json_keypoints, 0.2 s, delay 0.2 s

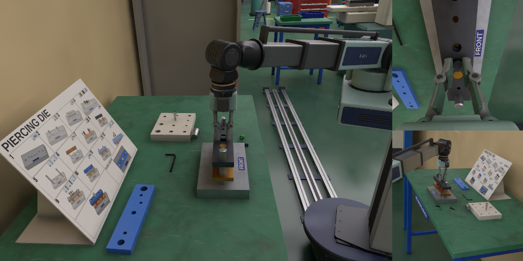R 445 617 132, 0 0 -100, -94 -34 0, 15. Base. Camera 175 1352 556, 39 -80 -46, -91 -42 -4
{"arm": {"points": [445.4, 617.2, 252.1, 461.9, 623.2, 132.1, 428.6, 611.0, 132.2]}, "base": [0.0, 0.0, 0.000]}

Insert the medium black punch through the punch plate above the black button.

{"arm": {"points": [445.4, 617.2, 250.1, 466.7, 624.9, 130.1, 423.8, 609.2, 130.2]}}
